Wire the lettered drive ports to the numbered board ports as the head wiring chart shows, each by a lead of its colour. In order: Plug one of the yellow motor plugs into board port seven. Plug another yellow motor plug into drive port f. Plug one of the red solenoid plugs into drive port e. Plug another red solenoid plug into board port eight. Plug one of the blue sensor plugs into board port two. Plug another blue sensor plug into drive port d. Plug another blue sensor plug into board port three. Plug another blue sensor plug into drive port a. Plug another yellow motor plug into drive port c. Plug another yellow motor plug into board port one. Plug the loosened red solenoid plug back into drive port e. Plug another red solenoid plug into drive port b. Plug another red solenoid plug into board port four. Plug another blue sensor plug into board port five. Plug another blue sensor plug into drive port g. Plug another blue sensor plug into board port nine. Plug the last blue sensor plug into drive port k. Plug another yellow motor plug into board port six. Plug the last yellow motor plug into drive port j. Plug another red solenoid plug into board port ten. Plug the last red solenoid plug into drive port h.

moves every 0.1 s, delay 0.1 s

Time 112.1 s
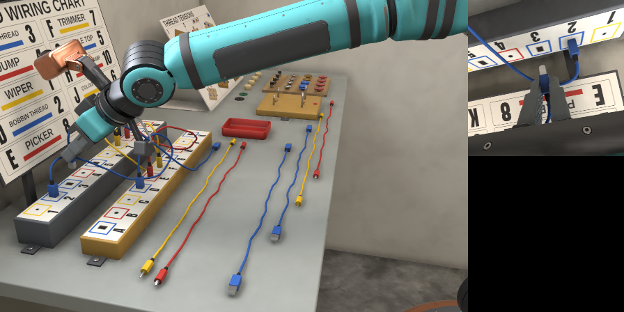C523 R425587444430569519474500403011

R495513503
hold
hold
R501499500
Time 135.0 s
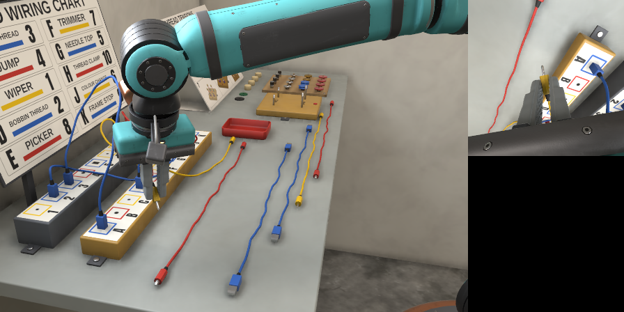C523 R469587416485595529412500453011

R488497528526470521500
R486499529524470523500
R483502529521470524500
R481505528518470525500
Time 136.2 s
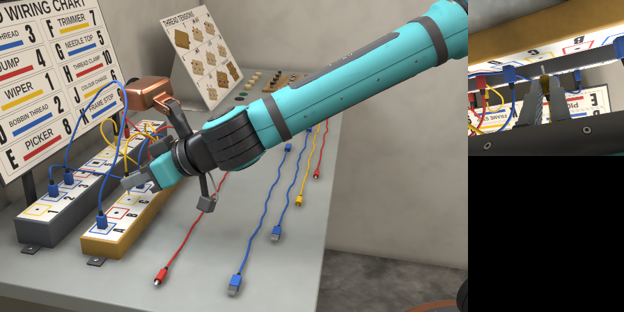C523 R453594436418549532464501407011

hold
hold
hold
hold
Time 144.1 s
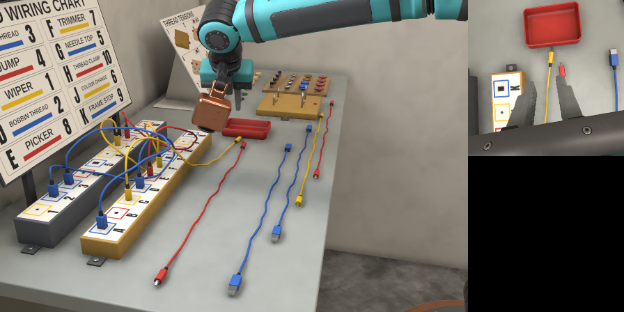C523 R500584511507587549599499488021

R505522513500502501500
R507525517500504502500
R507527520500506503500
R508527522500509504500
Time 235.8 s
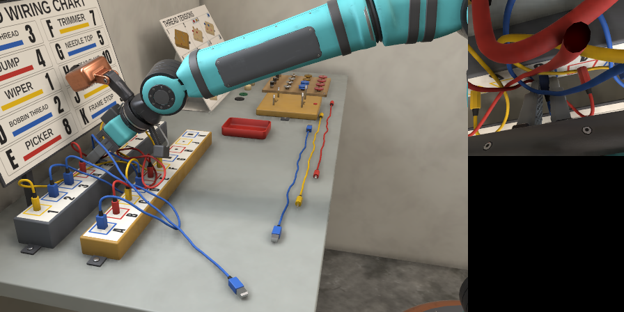C523 R429596467429568518475499403021

hold
hold
R502497500
R507490499
R514481497500500500494
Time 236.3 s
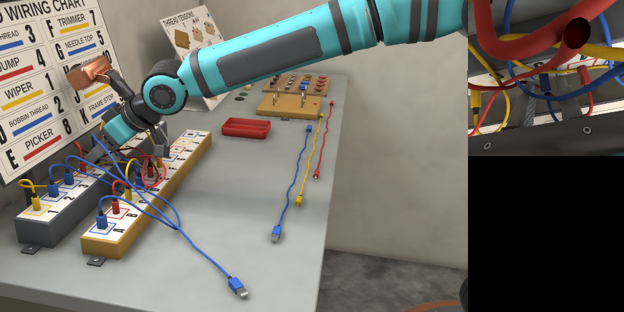C523 R430595467429568518475499403028

R523469495500501499500
R530459492499502497500
R539449487499504494500
R545443482497506491500
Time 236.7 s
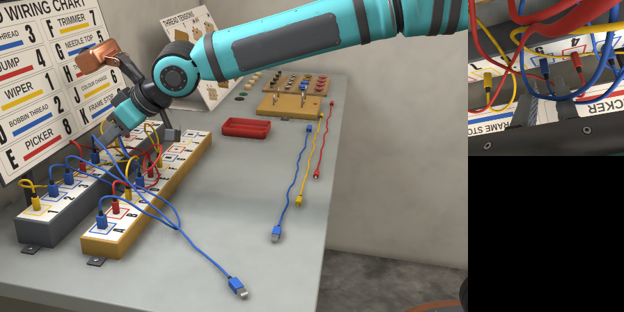C523 R439583465431570518473499404022

R551443474496510486500
R555447468493514481500
R558458458490519475500
R559470450487522471500
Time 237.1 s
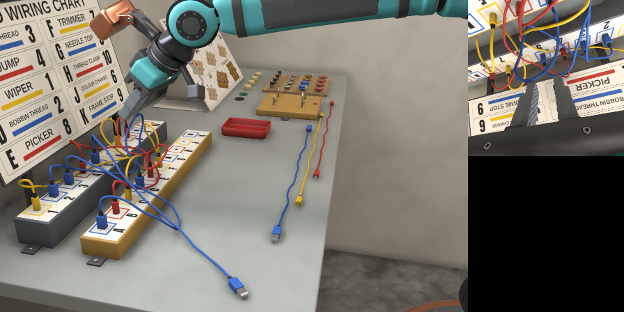C523 R456565454448583521460498409022

R558488442484524469500
R555502437481524469500
R552516434478524470500
R549526433476523470500
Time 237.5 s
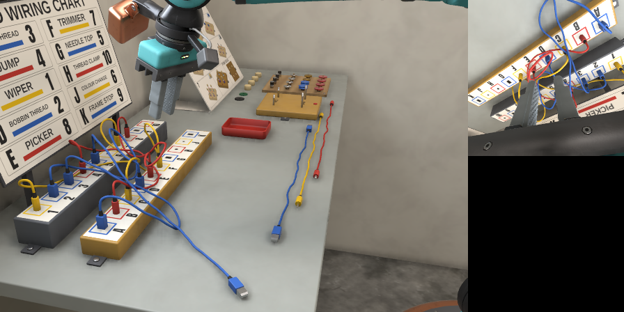C523 R474564434484598511435498424022

R547536432474521472500
R544543433473519474500
R540547436473517477500
R536550441474515480500
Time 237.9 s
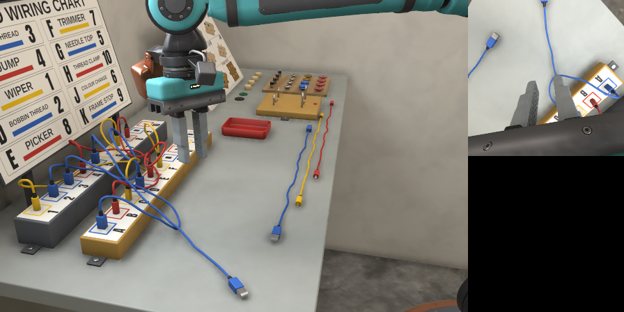C523 R489578411512598482419499441022

R530548449478512484500
R525545458482509488500
R518537469488505493500
R513530479493503496500
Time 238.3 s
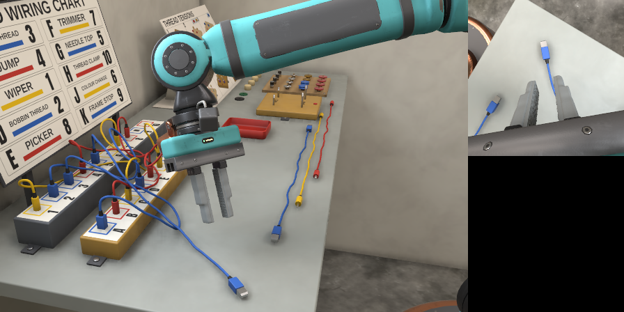C523 R496592397523589461413500451022

R507518488
hold
hold
R501500500
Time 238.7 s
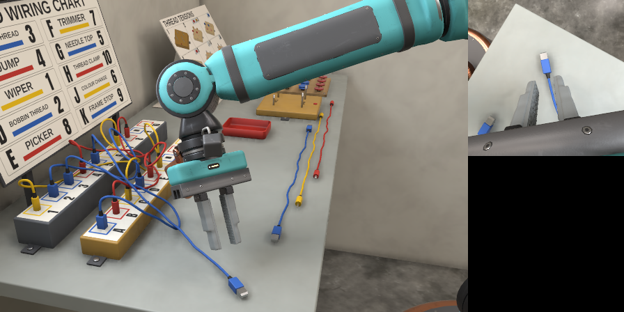C523 R499598393524587457412500452022

hold
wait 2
R504504496
R506509491499500500500
R508516487
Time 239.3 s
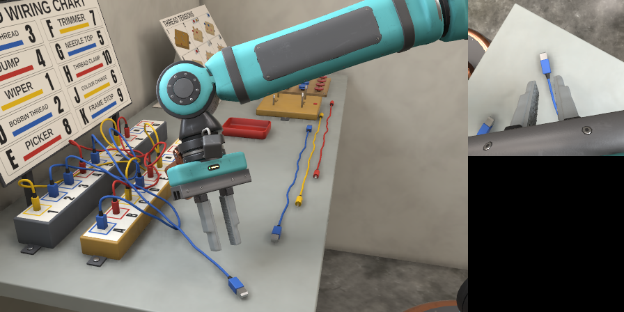C523 R499599392524587457412500452022

R509520486
R507521489
R506520492
R504516495
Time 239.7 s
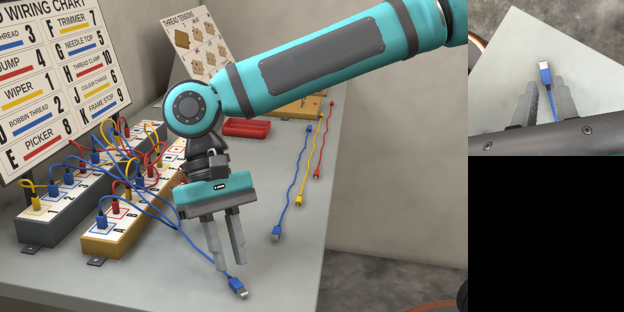C523 R501606388524586456412500452022

R503513498
hold
R501503500
hold
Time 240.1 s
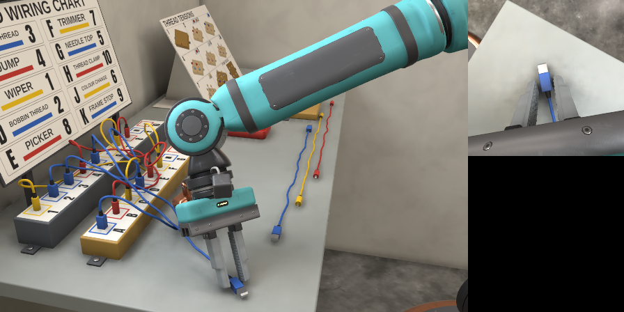C523 R502610387524586456412500452022

R501500500500500500478
hold
hold
hold
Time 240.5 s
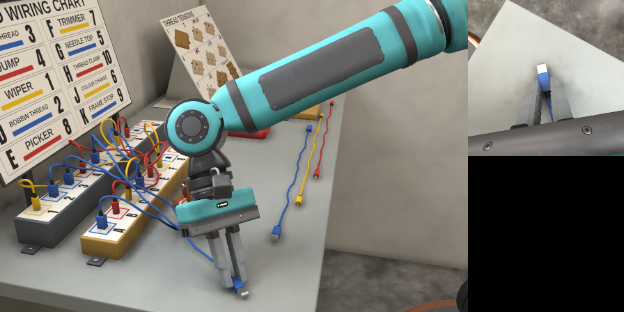C523 R502610387524586456412500452013

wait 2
R501490502501499501500
R500481505502497501500
R499471516505491504500
R498469529509484506500
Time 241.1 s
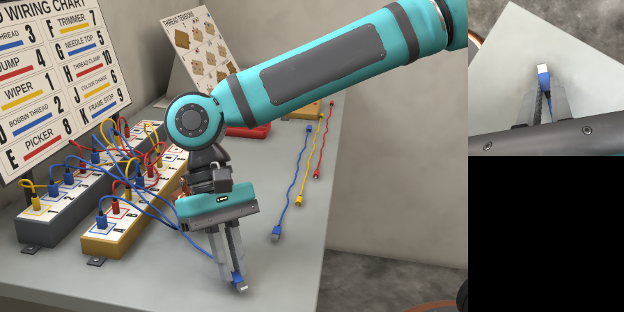C523 R502605388524588459414500449013

R497470543513476511500
R496472552515471514500
R496474558516467517500
R495477560515466518500
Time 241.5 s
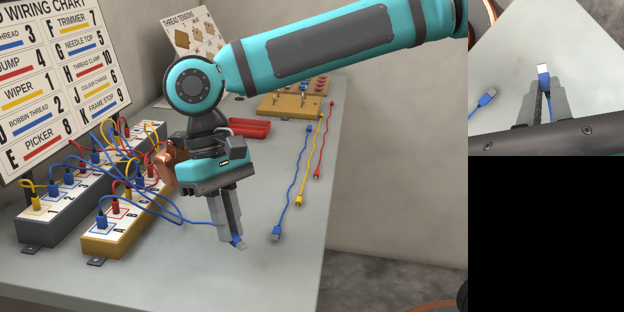C523 R500596404520596480434498425013

R494480561514465520500
R493482560512465522500
R492484560510465523500
R491486559507466524500
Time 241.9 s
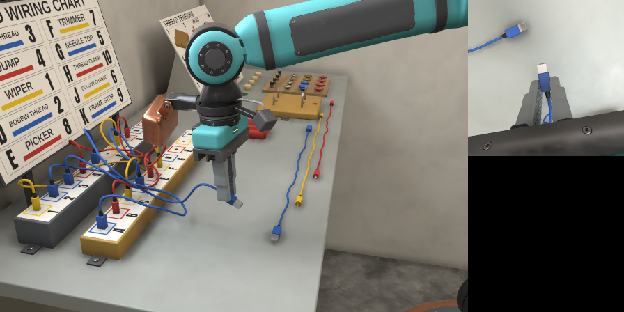C523 R498591421504600497464499407013

R489488558504466525500
R488490557502466525500
R486491555500465525500
R485493553497465525500
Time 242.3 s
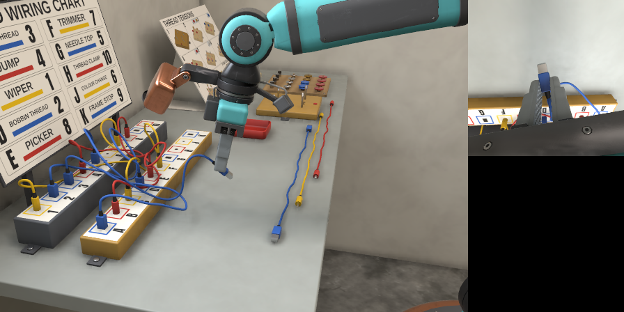C523 R494587443474597496509499400013

R483495551495466524500
R481497549493467523500
R478498547490467521500
R476499545488466520500
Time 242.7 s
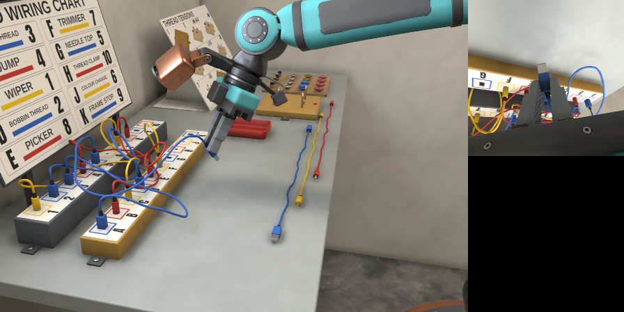C523 R488586459455586475548499412013

R473501542486465519500
R471503540484465517500
R468505536483465515500
R467507533482466512500
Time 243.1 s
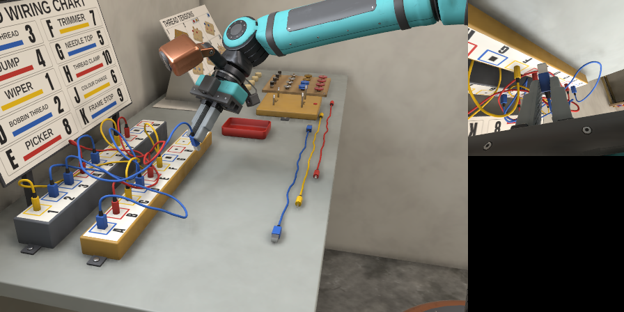C523 R478587473456570443579500438013

R468509526483470510500
R472511520485474507500
R478512512489480504500
R484512507492485502500
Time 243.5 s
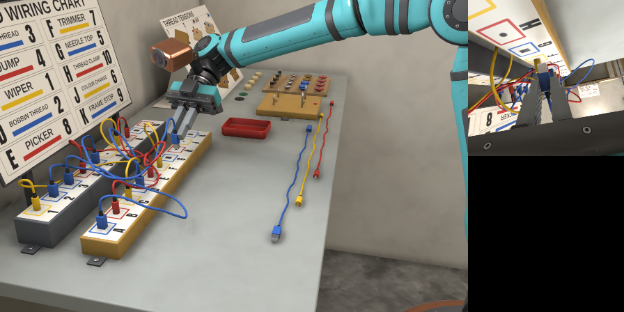C523 R468591482471554421594500466013

R490509503495491501500
hold
hold
hold
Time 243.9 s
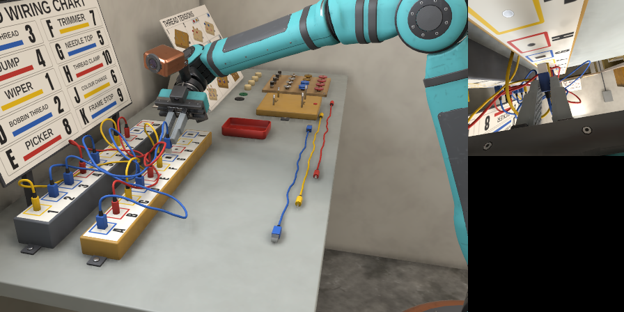C523 R466593483477550417596500473013

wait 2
R501499498
R500499498
hold
R500499498
hold
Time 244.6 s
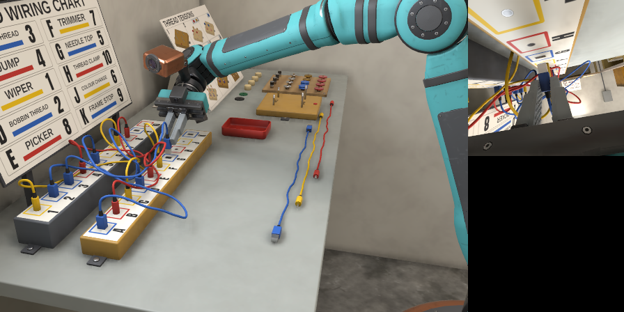C523 R465593482477550417596500473013

hold
R501499499
hold
R501501499
R500503499
R500505499
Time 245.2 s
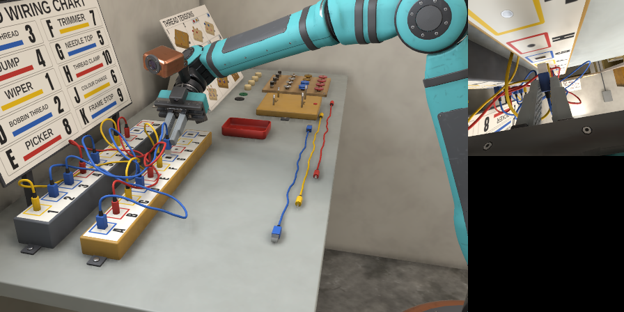C523 R466594482477550417596500473013

R500506499
R501507499
R501507499
R501508499
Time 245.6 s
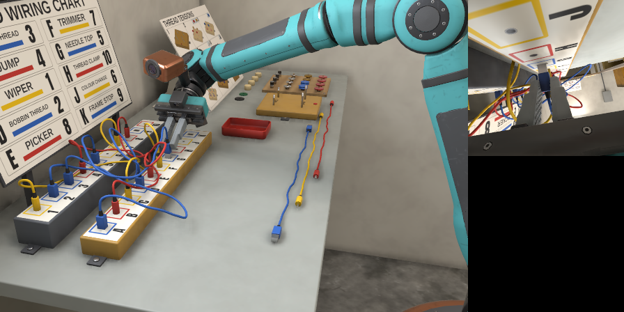C523 R466596482477550417596500473013

R500509499
R500510499
R500511499
hold
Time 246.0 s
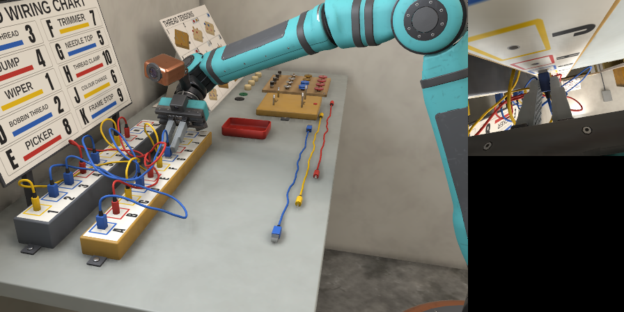C523 R466598482477549416596500473013

hold
R500502498
R500498498
R500497498
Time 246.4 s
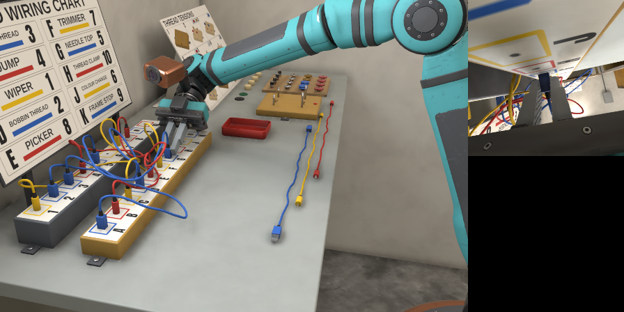C523 R466599482477550417596500473013

hold
hold
R501497498500501501515
hold
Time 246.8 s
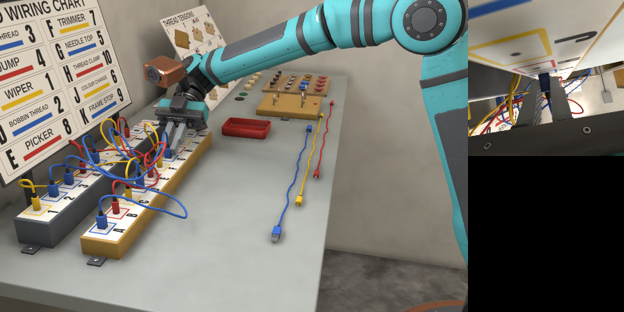C523 R465599482477551417596500473014

hold
hold
R501498500
R502493506
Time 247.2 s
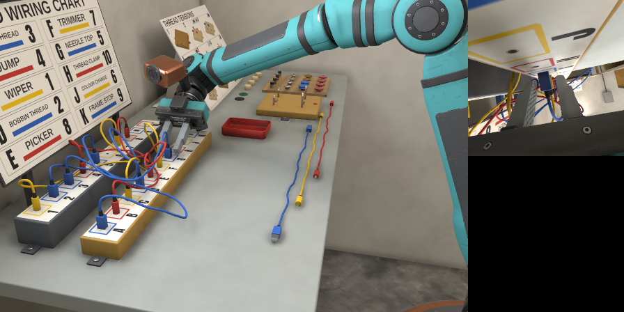C523 R466599482476550417596500473028

R504486513501500500492
R509478524503500499500
R516473533506500499500
R527471542513499497500
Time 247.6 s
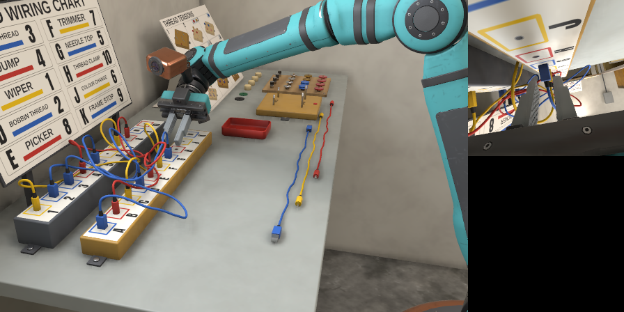C523 R468593489477553418596500473020

R538473549521499495500
R550478551529500492500
R560483550535500490500
R569490546538500490500
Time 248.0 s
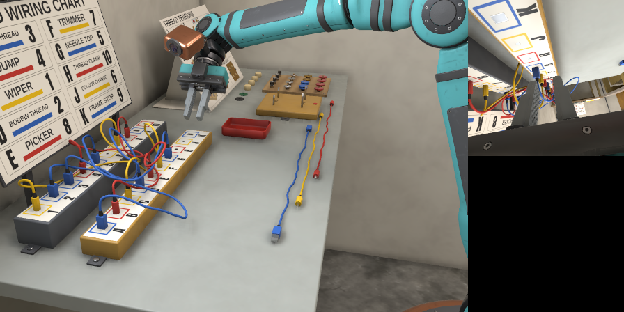C523 R480586504481571433596500473020

R574495543540499489500
R577500540541499489500
R578503537542499489500
R579506535541499489500
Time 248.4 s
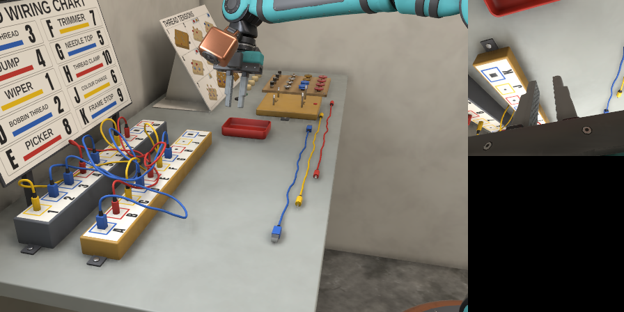C523 R508585519493597476596500473020

R580509533541499489500
R578513531539499489500
R574516529538499490500
R565518526533499491500
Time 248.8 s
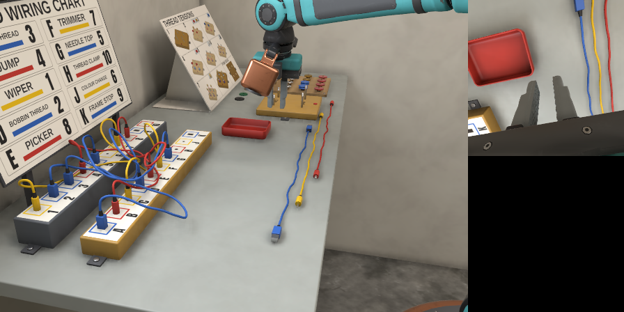C523 R531589529504599515597500474020

R555519524528499493500
R540519519521499495500
R528518515514500497500
R516513509508500498500
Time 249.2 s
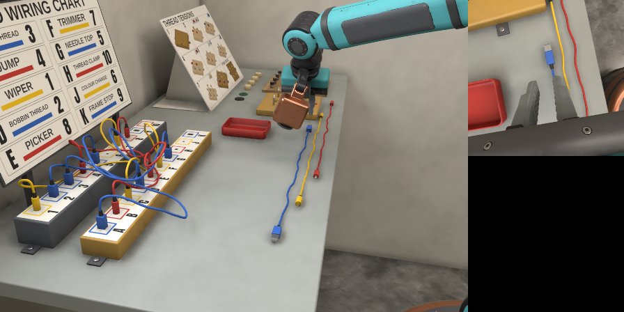C523 R550596537512588546597500475020

hold
hold
hold
hold
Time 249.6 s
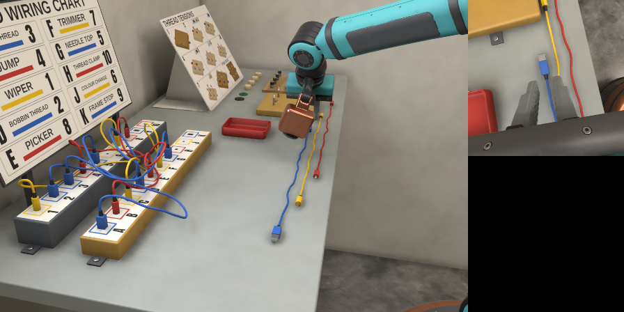C523 R551598538513587548597500475020

R501504505
R502510510
R503517516500501500500
R504521517
R504522514
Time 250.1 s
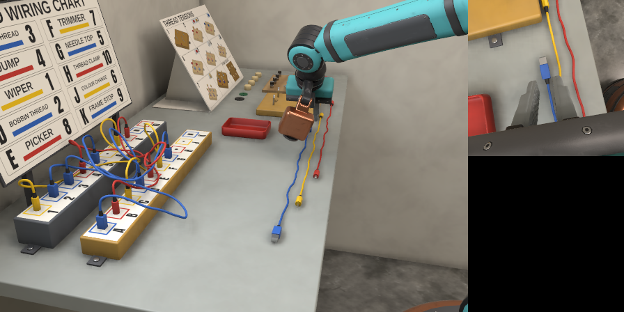C523 R552601541513587548597500474020

R503521510
R502518506
R501514503
hold
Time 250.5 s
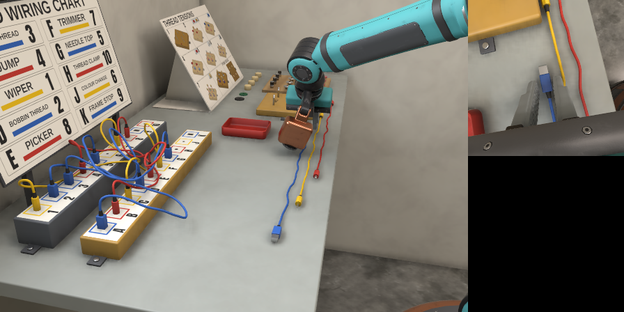C523 R553609546513587548596500474020

hold
R501502500500501500480
hold
hold
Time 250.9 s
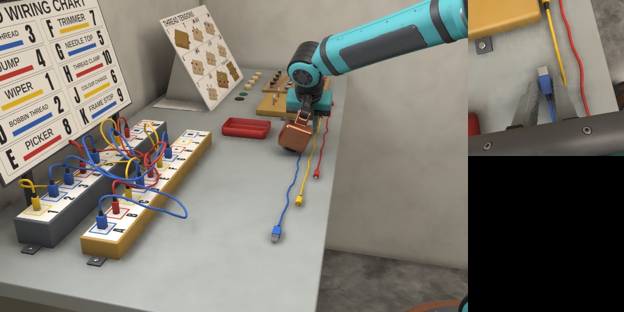C523 R553610546513586548596500473013

R501502499500500500500
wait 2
R502502499500500500510
R502502500499500500507
R501502500
